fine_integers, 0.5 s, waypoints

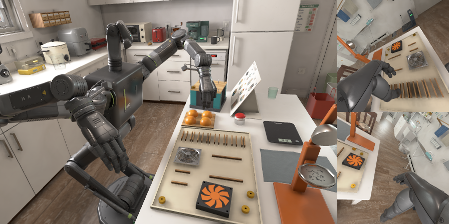R 276 -457 1066, 0 0 -100, 94 -35 0, 96, tips 15 -12 123, 21 106 124, 4 106 125, -13 107 122, -28 104 102. L 443 114 976, 0 0 -100, -41 91 0, 40, tips 16 -19 125, 24 -75 126, 6 -75 125, -10 -40 66, -21 -39 60. Base. Camera 600 -840 1452, -31 83 -47, 95 32 -6
27552,-45683,106642,-25755,-17969,66,9600,1495,-1203,12306,2111,10565,12424,395,10633,12532,-1254,10668,12163,-2812,10437,10222,44294,11441,97598,6625,-30685,-50,4039,1554,-1931,12464,2373,-7454,12569,607,-7484,12549,-990,-4012,6597,-2148,-3867,5979,0,0,0

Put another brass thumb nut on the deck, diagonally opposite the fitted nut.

27528,-45688,106705,-25772,-17984,15,9600,1492,-1200,12307,2112,10562,12425,393,10631,12533,-1256,10666,12164,-2813,10435,10224,44953,9709,97693,7946,-30379,73,4123,1554,-1859,12464,2371,-7458,12567,642,-7501,12544,-993,-4016,6593,-2123,-3862,5985,15,9,-5
